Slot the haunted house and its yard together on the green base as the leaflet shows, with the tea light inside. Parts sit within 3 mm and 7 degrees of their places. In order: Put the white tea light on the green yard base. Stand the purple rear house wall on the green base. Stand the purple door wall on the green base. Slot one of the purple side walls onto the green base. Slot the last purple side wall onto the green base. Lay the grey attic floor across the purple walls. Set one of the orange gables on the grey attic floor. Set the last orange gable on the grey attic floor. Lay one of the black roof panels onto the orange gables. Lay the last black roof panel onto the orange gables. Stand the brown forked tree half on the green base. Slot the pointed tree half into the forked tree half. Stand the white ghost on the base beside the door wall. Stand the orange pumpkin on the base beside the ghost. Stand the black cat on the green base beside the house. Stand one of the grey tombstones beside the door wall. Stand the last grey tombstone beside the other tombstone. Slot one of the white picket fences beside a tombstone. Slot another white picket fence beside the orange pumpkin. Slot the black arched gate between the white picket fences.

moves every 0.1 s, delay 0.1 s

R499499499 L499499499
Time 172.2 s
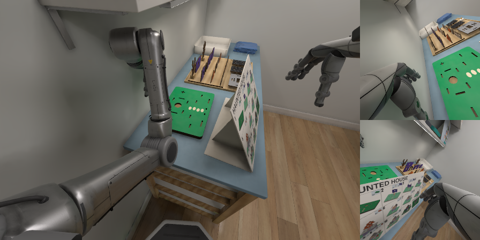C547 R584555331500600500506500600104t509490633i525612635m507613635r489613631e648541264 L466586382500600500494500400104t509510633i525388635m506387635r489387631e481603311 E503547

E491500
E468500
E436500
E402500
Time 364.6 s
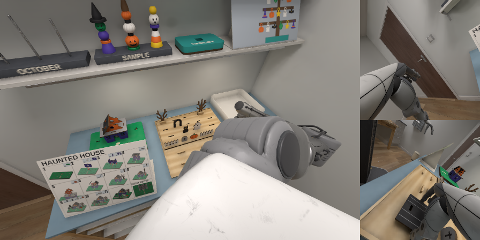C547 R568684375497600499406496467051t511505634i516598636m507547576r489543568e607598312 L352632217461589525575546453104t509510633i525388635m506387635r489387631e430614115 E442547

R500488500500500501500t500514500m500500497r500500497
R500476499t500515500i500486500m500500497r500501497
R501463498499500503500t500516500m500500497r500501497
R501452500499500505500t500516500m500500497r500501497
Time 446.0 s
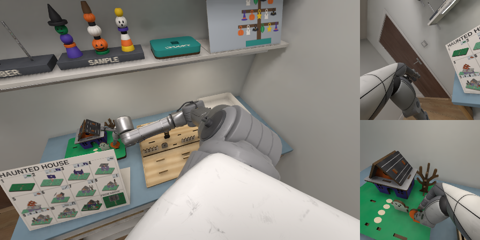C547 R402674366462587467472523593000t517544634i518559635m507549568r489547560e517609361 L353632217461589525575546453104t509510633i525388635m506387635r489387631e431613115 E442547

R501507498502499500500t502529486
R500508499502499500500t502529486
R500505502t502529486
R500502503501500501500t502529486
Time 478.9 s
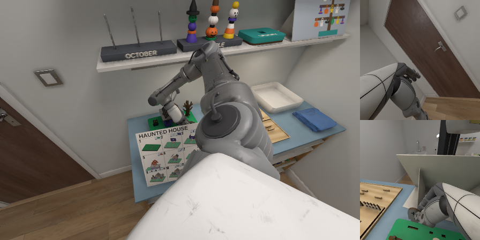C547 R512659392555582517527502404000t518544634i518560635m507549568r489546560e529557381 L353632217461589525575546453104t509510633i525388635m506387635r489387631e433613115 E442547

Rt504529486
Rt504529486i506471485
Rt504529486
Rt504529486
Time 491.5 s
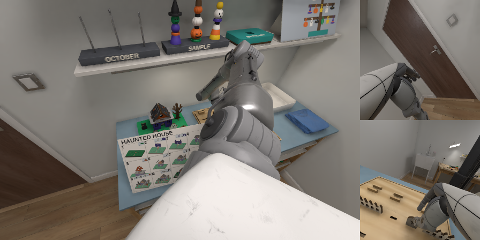C547 R575668402535594502529491405008t516533634i517568635m507547580r489544571e557555374 L352632217461589524575546453104t509510633i525388635m506387635r489387631e430613114 E442547

hold
hold
hold
R501509498
R502519498
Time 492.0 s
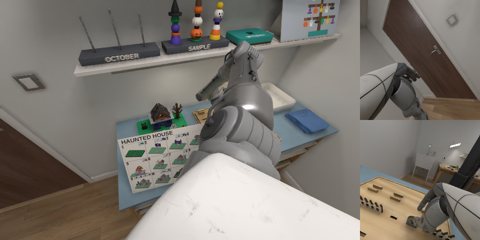C547 R575668403535594502530491405008t516533634i517568635m507547580r489544571e556556374 L352632217461589525575546453104t509510633i525388635m506387635r489387631e430614115 E442547

R501522499
R500518499e491517501
R500511499501500500500e493510501
hold
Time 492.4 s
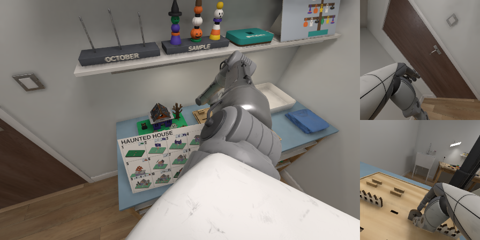C547 R576677402535594502529491405008t516533634i517568635m507547580r489544571e553563374 L352632217461589524575546453104t509510633i525388635m506387635r489387631e430613114 E442547

hold
hold
Rt500501500
R500500499t501505500i500496500
hold
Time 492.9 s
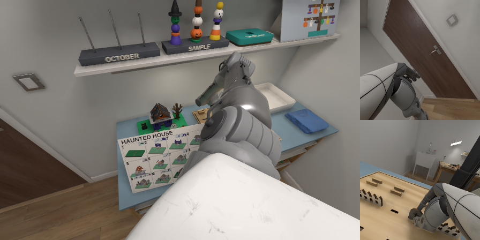C547 R576678403535594503529492405008t516533634i517568635m507547580r489544571e553564375 L352632217461589525575546453104t509510633i525388635m506387635r489387631e431614115 E442547

Rt501504500i500496500
Rt500504500i500496500
Ri500496500
Rt501504500i501495500
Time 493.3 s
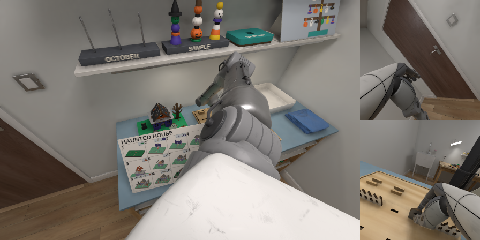C547 R576678403535594503529492405000t517539634i517563635m507547580r489544571e553564375 L352632217461589525575546453104t509510633i525388635m506387635r489387631e431614114 E442547

Rt501504500i501495500
Rt500501500i500499500
R501497499t501512496i502488495m500500499r500500499
R501488498t502523490i504476489m500500497r500500497
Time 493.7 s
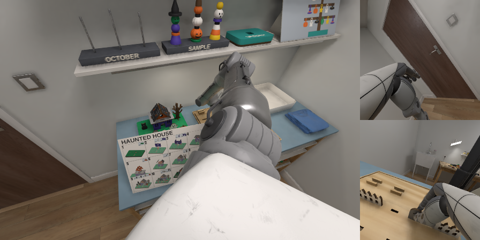C547 R576678403535594503529492405000t517541635i518561636m507547580r489544571e553564375 L352632217461589525575546453104t509510633i525388635m506387635r489387631e431614115 E442547

R499477498t504531485i506470484m500500496
R494466497t503530485r500500497
R487459495t503530486i505469484m500500497r500500497
R473463491500501500500t503529486m500500497r500500497
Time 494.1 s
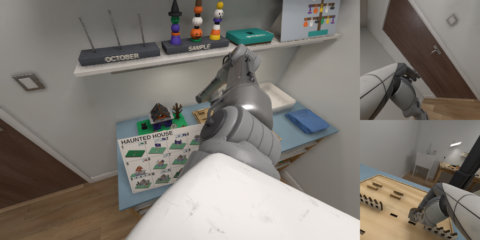C547 R574670402535594503530492405000t517544634i518559635m507547576r489544568e556556374 L352632217461589524575546453104t509510633i525388635m506387635r489387631e431614114 E442547

R460473487t503529486m500500497r500500497
R452486485501501500500t504530486m500500497r500501497
R448496483502501501500t504530486m500500497r500501497
R446502483502501501500t504530486m500500497e485502505
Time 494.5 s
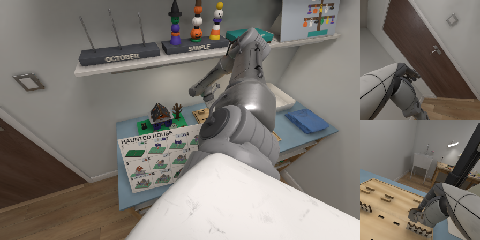C547 R559658398535594504529493405000t517543634i518559635m507547573r489544564e557546374 L352632217461589524575546453104t509510633i525388635m506387635r489387631e430614115 E442547

R448503483503500501500t504530485m500500497r500501498e482503506
R448503482503500502500t504530485m500501498
R447503482504500502500t504530486m500501498r500501499
R447503483504500502500t504530486r500501499
